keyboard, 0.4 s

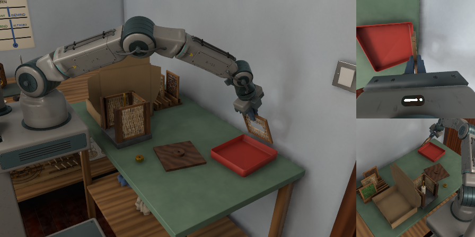R 303 535 1070, 39 86 33, 67 -51 55, 7. Base. Camera 720, 1 46 89, 100 -3 0

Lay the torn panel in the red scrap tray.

> a1 f39 w5 x7
